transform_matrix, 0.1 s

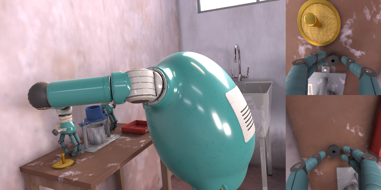R 581 -168 23, 1 2 -100, -100 -1 -1, 40, tips 0 -29 145, 12 30 147, -12 26 146. L 524 175 23, -1 1 -100, 100 3 -1, 39, tips 0 29 145, 12 -26 146, -12 -29 147. Base. Camera -396 939 454, 53 -83 -17, -85 -52 -10
right matrix: 0.006 -1.000 0.011 0.581 -1.000 -0.005 0.019 -0.168 -0.019 -0.011 -1.000 0.023; gripper: 0.040; thumb: 0.000 -0.029 0.145; index: 0.012 0.030 0.147; middle: -0.012 0.026 0.146
left matrix: -0.029 1.000 -0.006 0.524 1.000 0.029 0.006 0.175 0.006 -0.006 -1.000 0.023; gripper: 0.039; thumb: 0.000 0.029 0.145; index: 0.012 -0.026 0.146; middle: -0.012 -0.029 0.147
base: 0.000 0.000 0.000

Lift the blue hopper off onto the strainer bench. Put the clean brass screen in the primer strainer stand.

right matrix: 0.006 -1.000 0.012 0.581 -1.000 -0.005 0.019 -0.168 -0.019 -0.012 -1.000 0.053; gripper: 0.085; thumb: 0.000 -0.055 0.145; index: 0.012 0.055 0.146; middle: -0.012 0.053 0.146
left matrix: -0.030 1.000 -0.005 0.524 1.000 0.030 0.006 0.175 0.006 -0.004 -1.000 0.044; gripper: 0.055; thumb: 0.000 0.037 0.146; index: 0.012 -0.035 0.146; middle: -0.012 -0.036 0.146
